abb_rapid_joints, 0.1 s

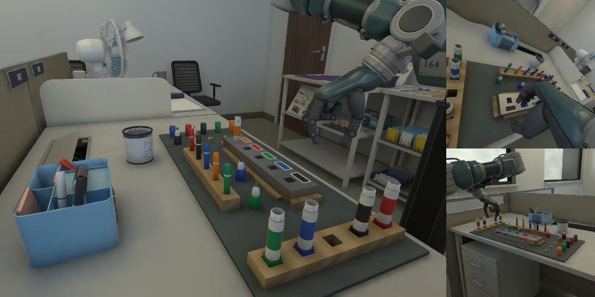R joints 102 12 -108 114 -109 101 -39, 453 32 142, 1 0 -100, 78 -63 1, 36, tips 15 21 124, 24 72 125, 7 73 126, -10 40 66, -22 39 59. Torso joints 622. Base. Camera 840 393 304, -38 -85 -36, -92 40 3
MoveAbsJ [102.0,11.7,-107.6,114.2,-109.3,100.6,-39.1], vmax, fine, tool0;
g_MoveTo 36.4;
Set_thumb [15.3,21.3,124.1];
Set_index [24.0,72.5,125.3];
Set_middle [6.5,72.8,125.8];
Set_ring [-10.0,40.2,66.0];
Set_little [-21.5,39.4,59.4];
Set_torso [622.4];
Set_base [0.0,0.0,0.0];

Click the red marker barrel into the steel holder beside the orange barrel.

MoveAbsJ [100.7,3.3,-105.6,107.6,-107.2,102.1,-37.8], vmax, fine, tool0;
g_MoveTo 36.5;
Set_thumb [15.4,22.1,124.1];
Set_index [24.0,73.1,125.3];
Set_middle [6.6,73.2,125.6];
Set_little [-21.3,39.4,59.5];
Set_base [-0.1,-0.2,0.0];
